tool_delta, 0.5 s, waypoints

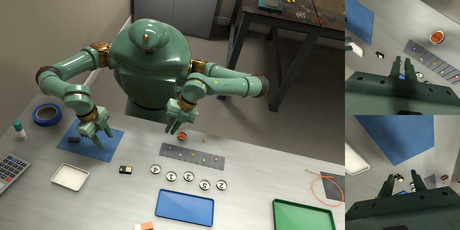R -162 816 602, 35 93 -9, 45 -9 89, 46. L 75 798 655, -34 92 -22, 94 35 -1, 13. Camera 908, 8 73 68, 99 -10 0

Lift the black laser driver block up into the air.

R428467570489489452500 L495481497512489495500
